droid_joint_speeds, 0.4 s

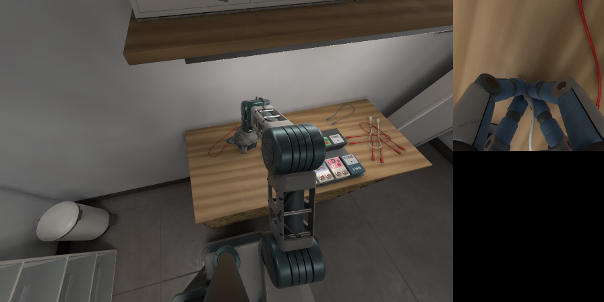R joints -77 -9 39 87 0 54 19, 127 605 36, 0 0 -100, 40 92 -1, 12, tips 0 -17 159, 11 0 158, 0 14 158, -14 0 159. Torso joints 524. Base. Head 78 60. Camera -46 228 699, 10 49 -87, 98 -21 0

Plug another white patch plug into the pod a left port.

[0.00, 0.00, 0.00, 0.00, 0.00, 0.00, 0.00, 1.00, 0.000, 0.027, -0.018, -0.036, 0.000, -0.029, 0.000, -0.053, -0.037, 0.041, 0.000, -0.034, 0.000, 0.000, 0.000, 0.000, 0.00, 0.00]
